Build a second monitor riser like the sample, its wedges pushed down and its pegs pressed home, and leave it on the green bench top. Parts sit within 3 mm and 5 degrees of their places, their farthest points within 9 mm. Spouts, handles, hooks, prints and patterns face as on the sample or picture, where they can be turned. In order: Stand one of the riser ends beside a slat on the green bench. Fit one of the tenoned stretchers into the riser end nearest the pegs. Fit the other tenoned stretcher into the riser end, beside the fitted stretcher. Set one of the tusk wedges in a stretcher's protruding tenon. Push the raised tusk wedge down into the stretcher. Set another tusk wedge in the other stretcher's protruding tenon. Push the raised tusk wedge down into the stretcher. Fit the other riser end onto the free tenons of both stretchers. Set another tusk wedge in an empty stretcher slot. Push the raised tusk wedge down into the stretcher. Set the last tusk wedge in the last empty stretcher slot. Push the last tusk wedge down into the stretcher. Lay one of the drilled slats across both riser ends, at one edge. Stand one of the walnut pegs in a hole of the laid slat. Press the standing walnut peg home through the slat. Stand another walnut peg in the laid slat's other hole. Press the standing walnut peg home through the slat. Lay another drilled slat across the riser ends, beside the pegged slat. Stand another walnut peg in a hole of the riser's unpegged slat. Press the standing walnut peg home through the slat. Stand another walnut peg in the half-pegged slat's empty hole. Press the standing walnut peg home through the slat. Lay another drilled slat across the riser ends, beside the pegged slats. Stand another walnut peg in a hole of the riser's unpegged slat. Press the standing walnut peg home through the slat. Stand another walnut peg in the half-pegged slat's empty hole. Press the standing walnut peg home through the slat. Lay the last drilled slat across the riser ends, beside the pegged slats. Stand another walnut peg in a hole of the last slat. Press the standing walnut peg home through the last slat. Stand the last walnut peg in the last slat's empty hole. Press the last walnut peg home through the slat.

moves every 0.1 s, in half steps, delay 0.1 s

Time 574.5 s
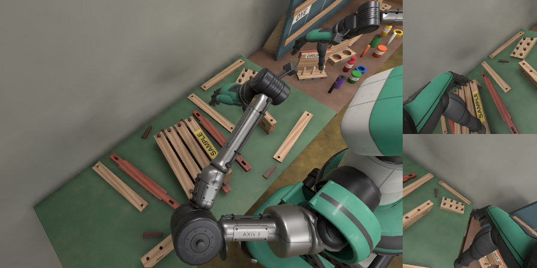C559 R591643416500600500437500577096t515488623i521606624m504606625r487607622l472604602e692606391 L519638354500600500564500423096t515512623i521394624m504394625r487393622l472396602e492620267

hold
R501492498e501486494 L501492498e495510511
R502474496e504460482 L503474497e492520527
R502460496502500501500e504440476 L503460497502500501500e494520537
R503460499e503434479 L501460498e499516537
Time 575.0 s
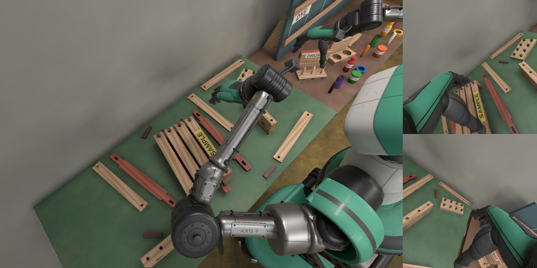C559 R591640416499600500437499577096t515488623i521606624m504606625r487607622l472604602e692603390 L519634354500600500564500423096t515512623i521394624m504394625r487393622l472396602e491622270

R500470500e500442485 L500472500e502518534
R498490504498500499500e497464492 L497492503498500499500e502528534
Le502528525
hold
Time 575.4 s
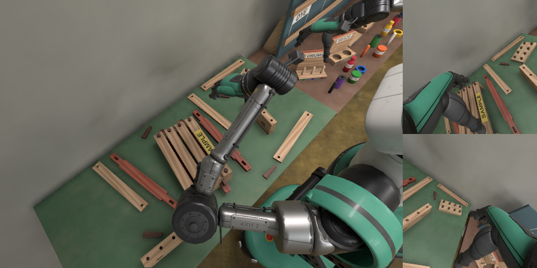C559 R592635416500600500437500577096t515488623i521606624m504606625r487607622l472604602e692591386 L519629354501600500564500423096t515512623i521394624m504394625r487393622l472396602e492627277

hold
hold
hold
hold
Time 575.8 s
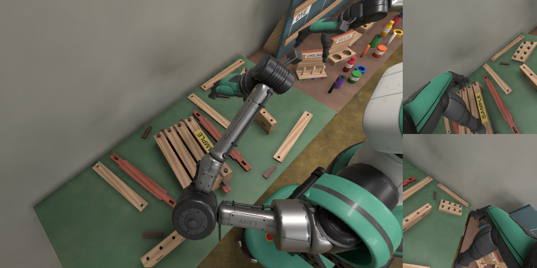C559 R591635416500600500437500577096t515488623i521606624m504606625r487607622l472604602e692591386 L519629354500600500564500423096t515512623i521394624m504394625r487393622l472396602e492629279

Ri501500500m501500500r500484501l500495502
Ri502500500r500456492l502471507
Rm502500500r502438465l506442491 L500500500
Ri502500500r503452448l507441463
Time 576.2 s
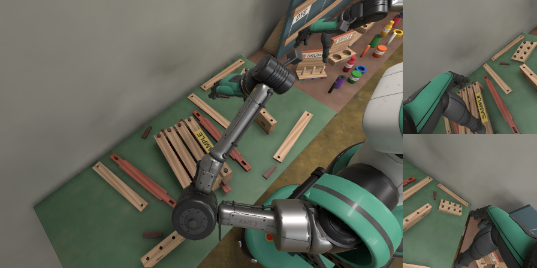C559 R591635416500600500437500577096t515488623i522605624m505606625r487587622l472595606e692591386 L519629354500600500564500423096t515512623i521394624m504394625r487393622l472396602e492629279

Rr502478457l505467455
Rl501493466
Rr500500495l500500489
Rr500500498l501500498
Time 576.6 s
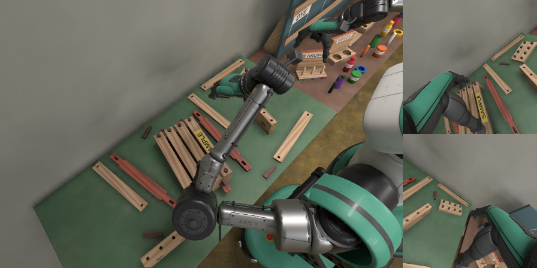C559 R591635416500600500437500577096t515488623i524605624m506606625r490540570l478539563e692591386 L519630354500600500564500423096t515512623i521394624m504394625r487393622l472396602e492629279

Rr500500498l500500498 B500503500
Rr500500498l500501497 B501510501
Rr500500498l500500498 B501519502
B502528502
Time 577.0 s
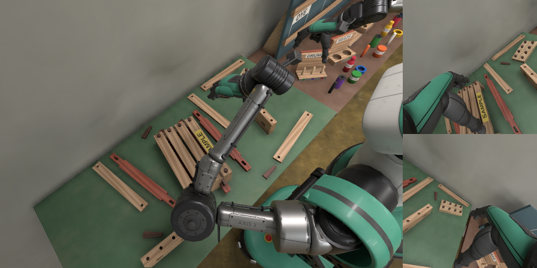C559 R590635415499600500436500577096t515488623i524605624m506606625r490540568l478539560e690591385 L518629353500600500564500423096t515512623i521394624m504394625r487393622l472396602e490629278

Rr500501499 B502536503
B503543504
B503549504
B504554504
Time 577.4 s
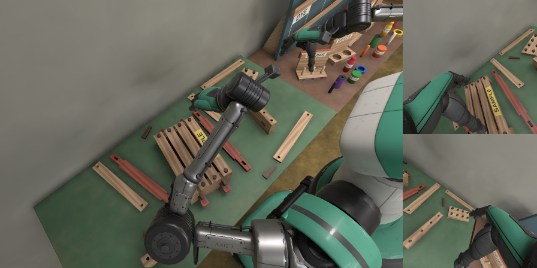C559 R575635405499600500436500577096t515488623i524605624m506606625r490540566l479539560e678591377 L503629342500600500565500424096t515512623i521394624m504394625r487393622l472396602e478629268

B504559505
B504562505
B504564505
B504565506
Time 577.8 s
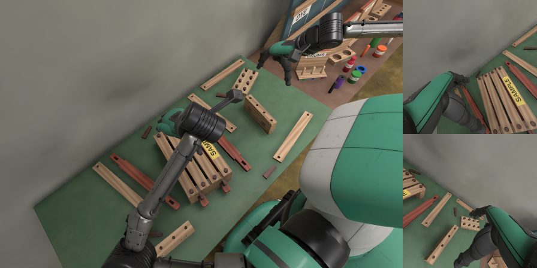C559 R555635391499600500435500576096t515488623i524605624m506606625r490540566l479539560e656591363 L484630327500600500566500424096t515512623i521394624m504394625r487393622l472396602e458629251

B504566506
R500500500 B503564505
B503561505
B504558505
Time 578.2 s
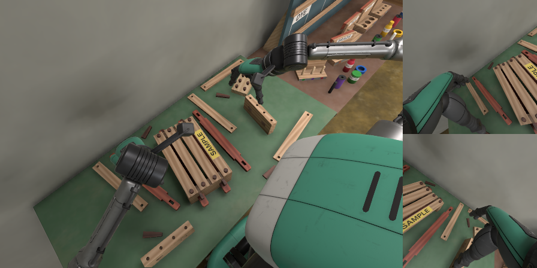C559 R527635370500600500433500575096t515488623i524605624m506606625r490540566l479539560e632591347 L457630305500600500567500426096t515512623i521394624m504394625r487393622l472396602e436629231

B504554505
B503548504
B502541503
B502533503
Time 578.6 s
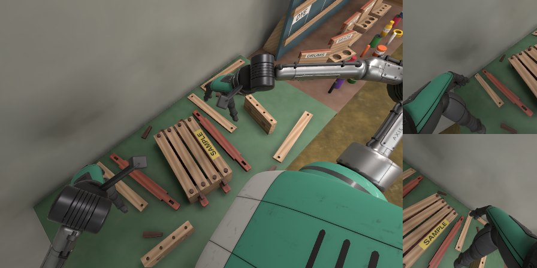C559 R509635357500600500432500574096t515488623i524605624m506606625r490540566l479539560e612591333 L440630291501600500568500427096t515512623i521394624m504394625r487393622l472396602e418629215

B502525502
B501517501
B501509501
hold
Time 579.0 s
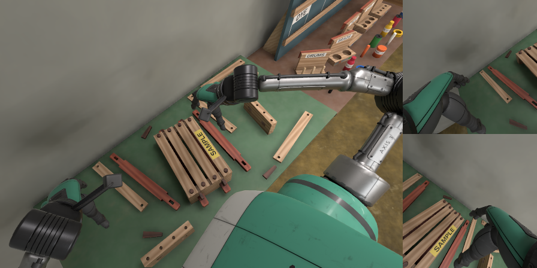C559 R500635349500600500432500573096t515488623i524605624m506606625r490540566l479539560e602591326 L431630283501600500568500427096t515512623i521394624m504394625r487393622l472396602e409629206

hold
hold
hold
hold
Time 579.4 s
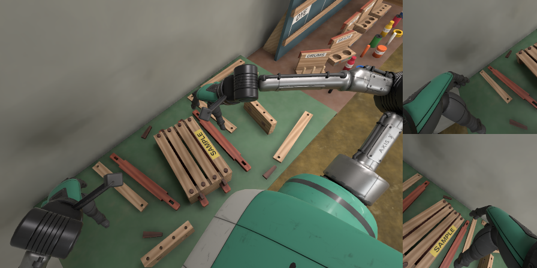C559 R500635350499600500432500573096t515488623i524605624m506606625r490540566l479539560e602591326 L431629283500600500568500427096t515512623i521394624m504394625r487393622l472396602e408629206

R516512514500488500500t500503501i500494501m500497500
R537526530500476500500t500509501i500488501m500491500
R549536542500468500500t500512501i500486501m500488500
R554540546500466500500t500512500i500488500m500488500
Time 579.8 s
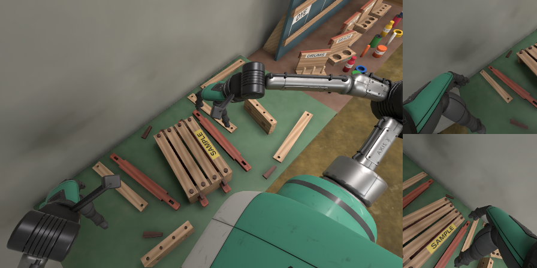C559 R504639353499600500424500565090t515494624i524596626m506600625r490540566l479539560e606599328 L431630283500600500568500427096t515512623i521394624m504394625r487393622l472396602e408629206

R551542543500464500500t500511500i500489500m500488500
R549542542501462498500t500513500i500489500m500488500e489692524
R550544544501462498500t500514500i500489500m500488500e479654504
R554544546501464498500t500512500i500495500m500488500
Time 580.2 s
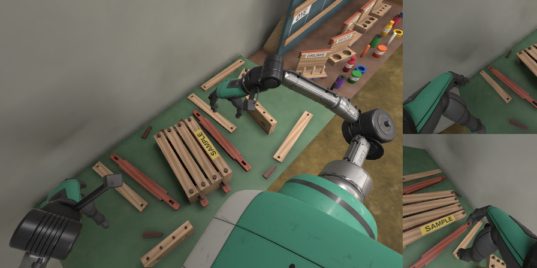C559 R515648363499600500409499540060t515509624i524582626m506585625r490540566l479539560e609637334 L431630283500600500568500427096t515512623i521394624m504394625r487393622l472396602e408629206

R557542543501464498500t500503500i500495500m500495500
R557544543501464498500t500502500m500495500e501538483
R555542544501462498500t500501500m500498500e506516487
R554542546501462498500t501514498i499493499m500493498r500500498l500501498
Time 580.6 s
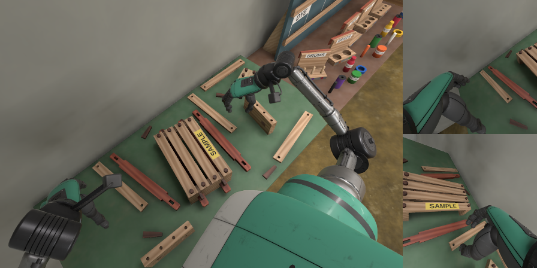C559 R527658372499600499401499514045t515516624i524575626m506576625r490540566l479539560e607655331 L431629283500600500568500427096t515512623i521394624m504394625r487393622l472396602e408629206

R552542545501462498500t500501500i500499500m500499500r500500499l501500500
R553542543501462498500t500499500i500501500
R553542543501464498500t499495501r500500501l500500501
R553542543501464498500
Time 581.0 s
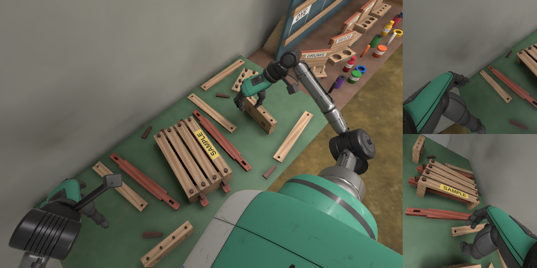C559 R538667382499600499401499485040t515519624i524574625m506574625r490540565l479539560e607656330 L431630283500600500568500427096t515512623i521394624m504394625r487393622l472396602e408629206

R553542543501462498500
R551540543501462498500
R547536541501466498500
R540530533501472498500
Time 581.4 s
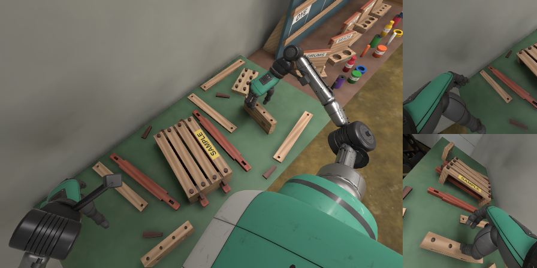C559 R550677391500600499409499459041t515518625i524575625m506574625r490540566l478539560e606652333 L431629283500600500568500427096t515512623i521394624m504394625r487393622l472396602e408629206

R522518519500484500500
R506506505500494500500
hold
hold
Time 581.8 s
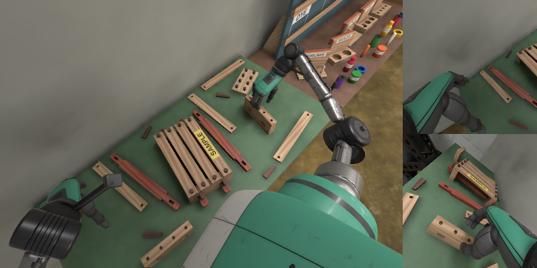C559 R554680395499600499414499449041t515518625i524575625m506574625r490540566l478539560e602650336 L431630283500600500568500427096t515512623i521394624m504394625r487393622l472396602e408629206

hold
hold
R499522502503500499500
R498546504
R499554502502500501500
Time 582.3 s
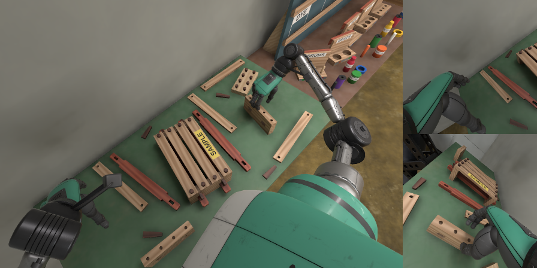C559 R554682395500600500414500449041t515518625i524575625m506574625r490540566l478539560e602651336 L431629283500600500568500427096t515512623i521394624m504394625r487393622l472396602e408629206

R500550500t500504500i500497500m500497500
R500534500t500507500i500495500m500495500
R500516500i500495500m500495500
Rt500505500i500495500m500495500
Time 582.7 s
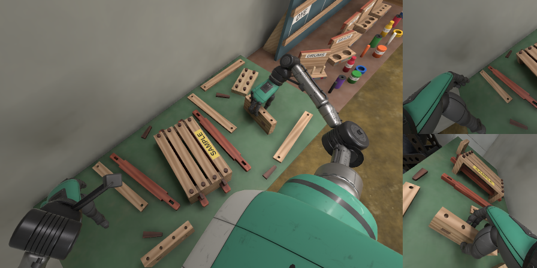C559 R553692395500600501414500449036t515522625i524572626m506572625r490540566l478539560e602654335 L431630283500600500568500427096t515512623i521394624m504394625r487393622l472396602e408629206

R498502499t500505500i500495500m500495500
R500500500t500505500i500494500m500495500
Rt500500499i500494500m500499500
Rt500506498i500497499m500497499
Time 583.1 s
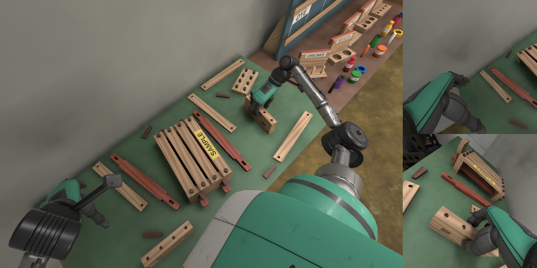C559 R553693395500600501414500449026t515526625i524567626m506567626r490540566l478539560e602655335 L431629283500600500568500427096t515512623i521394624m504394625r487393622l472396602e408629206

Rt501515496i499494498m500494497r500500497l501500498
R500496500t502524493i498492497m500490496
R498480499t503524493i498490497m500490496r500500497l501500497
R494460495500498500500i498489497m500489496r500500497l501500497
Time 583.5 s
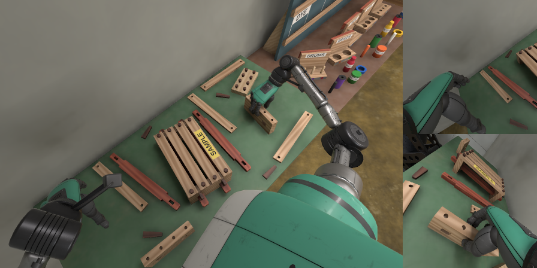C559 R553693396500600501414500449024t515528624i524566626m506566625r490540564l479539558e602655335 L431630283500600500568500427096t515512623i521394624m504394625r487393622l472396602e408629206

R477448483503494499500r500500497
R461450469501490498500m499489496r500500497l500500498
R449466462500486500500r500500497l500500498e502484505
R448490464499484502500e503484503
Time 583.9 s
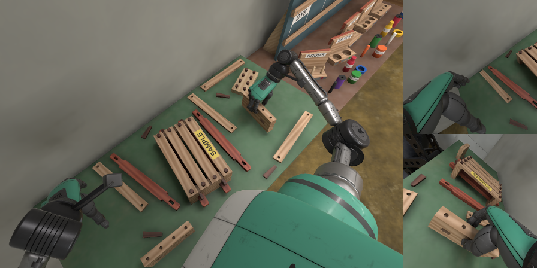C559 R549684392501600501416501446023t515528624i523566626m507566625r490540561l479539555e602653336 L431629283500600500568500427096t515512623i521394624m504394625r487393622l472396602e408629206

R467516476500490500500r500501497l500501498
R487530490
R498524495
R501506498499500502500t502523492i499488496r500501499l500501498
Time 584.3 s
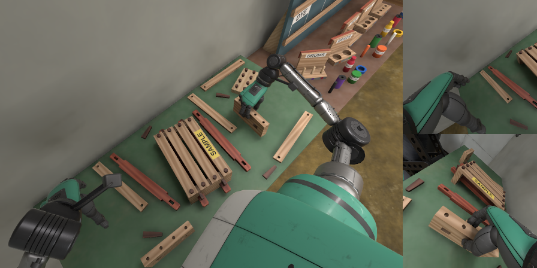C559 R541685387501600502420502440023t515528624i523566626m506566625r490541558l479540553e602652336 L431629283500600500568500427096t515512623i521394624m504394625r487393622l472396602e408629206

R500498500
hold
R500500500r499501499
R498506499499496502500
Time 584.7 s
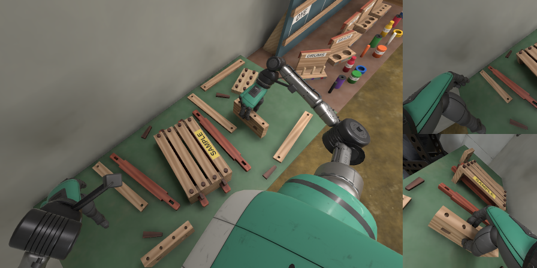C559 R541687387500600501420501440023t515528624i523566625m506566625r490542557l478541551e602652336 L431629283500600500568500427096t515512623i521394624m504394625r487393622l472396602e408629206

R497514497497494501500
R497518497
R500520500t501517495i499491498m500492497r500501500
R502516501t500506499i500497499m500497499r500501500
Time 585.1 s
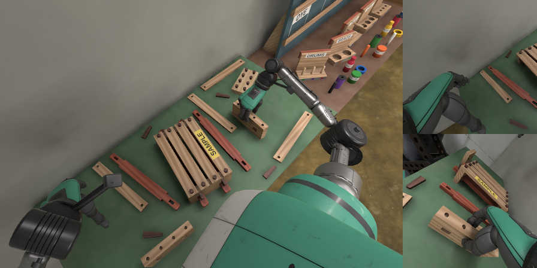C559 R541690387499600500422499437023t515528624i523566625m506566625r490542556l478541551e601654336 L431630283500600500568500427096t515512623i521394624m504394625r487393622l472396602e408629206

R501508498t500499500i500501500m500501500r500499500
Rt500499500i500501500m500501500r500499500
R500500500t500499500i500502500m500502500
Rt500498500i500502500m500502500
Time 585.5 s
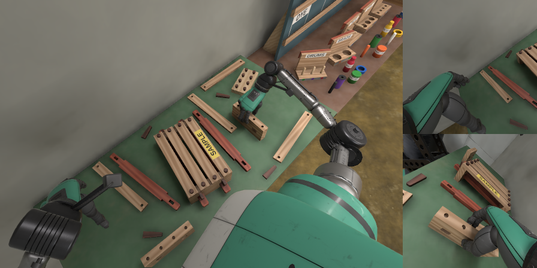C559 R541692387499600500422500438027t515526625i524567626m506567626r490542556l478541551e601654336 L431629283500600500568500427096t515512623i521394624m504394625r487393622l472396602e408629206

Rt500494500i500505500m500505500r500500501l500499501
Rt500493500i500505500m500505500r500498503l501498503
Rt500495500i500504500m500504500r500499506l501499505
Rt500498500
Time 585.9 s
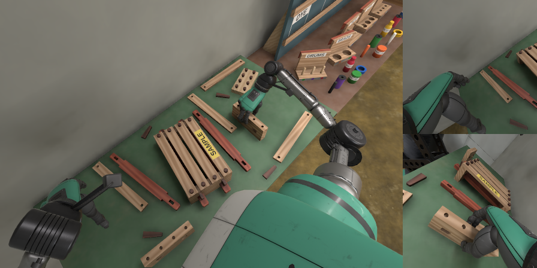C559 R541693387500600500422500438036t515521625i524572626m506572626r490541557l478540552e601655336 L431630283500600500568500427096t515512623i521394624m504394625r487393622l472396602e408629206

Rr500500503l500500502
Rr500500502l500500502 Li499500500m500510500r500504501
Rr500500502 Li497500500m500534493r500524499l501512505
Rr500500502 Li495500500m501555471r501558481l504543504
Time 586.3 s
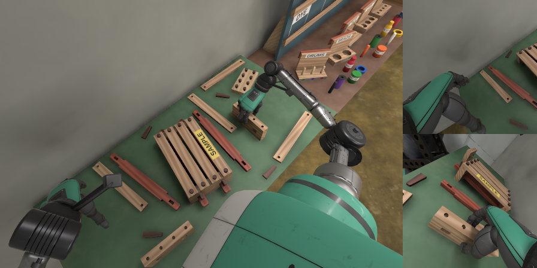C559 R541693387500600500422500438040t515519625i524574626m506574626r490540562l478540556e601655336 L431630283500600500568500427096t515512623i521394624m504396625r488394622l472396602e408629206

Rr500500502l500500502 Li495500500m502549457r502560455l507563481
Rr500500502 Lm502527461r503539450l506550456
Lm501508479l503523457
Rl501500501 Lm500502493l500502475
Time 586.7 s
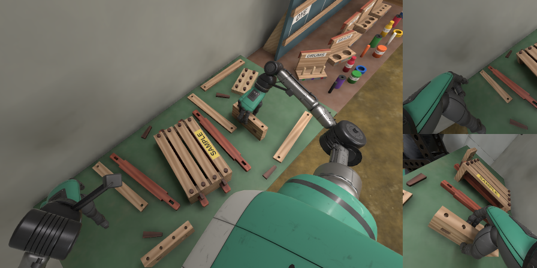C559 R541693387500600500422500438040t515519625i524574626m506574626r490540565l478540558e601655336 L431630283500600500568500427072t515512623i515395624m506455585r489460582l478459586e408629206

Lm500501495r500500496l500500494
Lr500499496l500499496
hold
Ll501500498
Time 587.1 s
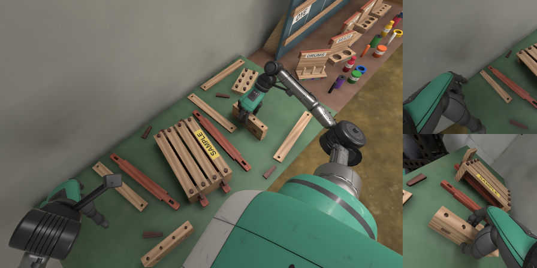C559 R541693387500600500422500438040t515519625i524574626m506574626r490541566l479540559e601655336 L431630283500600500568500427072t515512623i515395624m506457575r490461568l478462562e408629206

Ll501500500
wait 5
R501496498 L497500497
R499474497 L481506483500506500500e500496456
R495452498498502499500t500498500i500502500m500502500 L464514464502514501500e504494408
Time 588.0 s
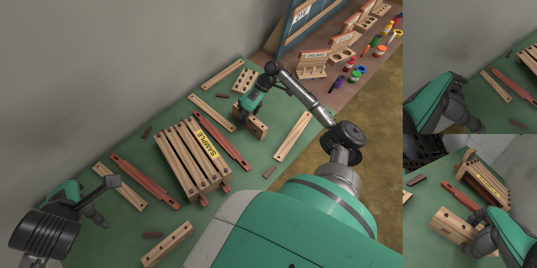C559 R541692387500600500422500438040t515519625i524574626m506574626r490541566l479540559e601654336 L430630283500600500568500427071t515512623i515395624m506457575r490460567l479461560e408629206

R482436487498514499500t500495500i500505500m500506500 L442522443504520500500e515506378
R468432479500526500500i500505500m500505500 L430526431503524499500e528514364
R457436474500532500500 L424528429502526501500
R453442472500534500500 L427526432504524502500
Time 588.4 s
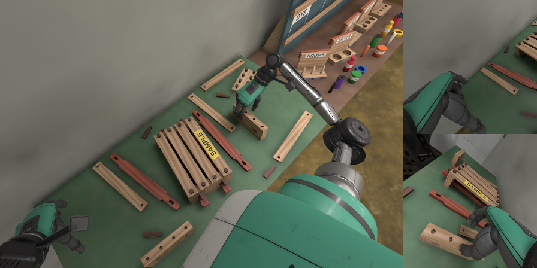C559 R537680384500600499416499446048t515516625i524578626m506578626r490541566l479540559e602651336 L419634272500600501558501418071t515512623i515395624m506457575r490460567l479461560e411630182

R451448472500536500500 L438524442504520502500
R452450474500538500500 L452516455502516501500
R452456474499538502500 L474508475
R451462473499538502500 L490504493500502500500
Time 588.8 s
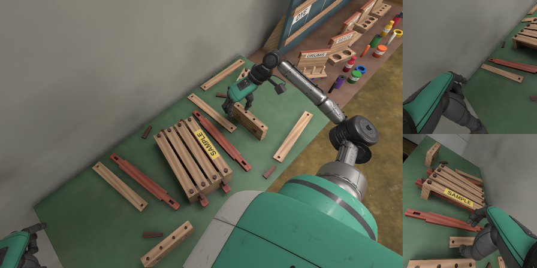C559 R525667378501600499404500474050t515514625i524579626m506579626r490541566l479540559e605647335 L405639259500600503543503410071t515512623i515395624m506457575r490460567l479461560e422628160

R451468473499538502500
R451474472499536502500
R451480472500536500500
R451484472500538500500
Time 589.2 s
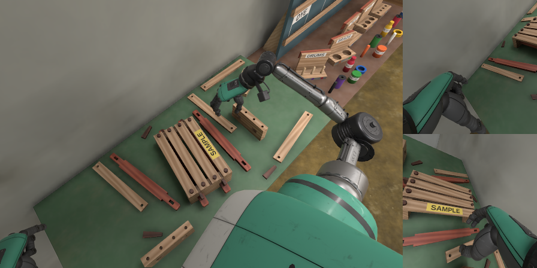C559 R515661372500600499400500501050t515514625i524579626m506579626r490541566l479540559e606644336 L404640259500600503543503410071t515512623i515395624m506457575r490460567l479461560e423628159

R451488473499538502500
R451494473499536502500
R451498473500536500500
R451500472500538500500
